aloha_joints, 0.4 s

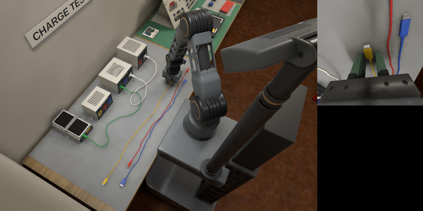R joints 42 37 127 0 16 48, 316 -233 12, 0 0 -100, -100 2 0, 26. Torso joints 541. Base. Camera 41 520 1050, 22 -48 -85, -88 -47 4
[0.739, 0.646, 2.214, 0.005, 0.280, 0.844, 0.28, 0.541, 0.000, 0.000, 0.000]

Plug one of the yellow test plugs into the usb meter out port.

[0.739, 0.649, 2.213, 0.005, 0.277, 0.845, 0.00, 0.541, 0.000, 0.000, -0.001]
